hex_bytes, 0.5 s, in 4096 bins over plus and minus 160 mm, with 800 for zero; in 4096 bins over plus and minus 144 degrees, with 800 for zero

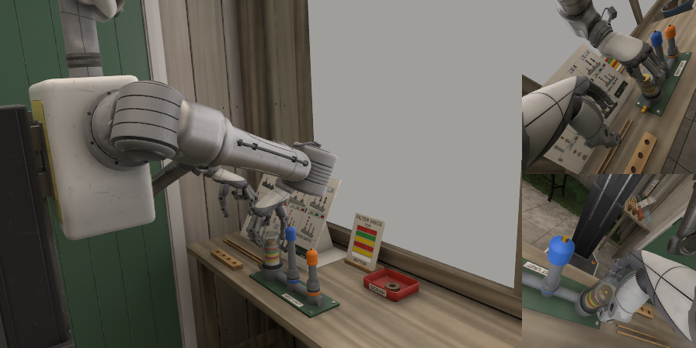R -3 456 1196, 0 100 2, -92 1 -39, 61, tips 12 12 134, 25 89 135, 7 89 135, -11 43 71. L -100 403 1313, 5 100 0, -100 5 -4, 59, tips 12 -13 134, 26 -88 135, 7 -88 136, -11 -44 71. Base. Camera 585, -1 21 98, 100 7 0

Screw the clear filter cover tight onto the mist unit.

8037FF7FB7FA7FF6F5A0580F84E8018007B48007F57B68008008008008047FE7FE8008008006DB800800800800800800800800800800800800800800800
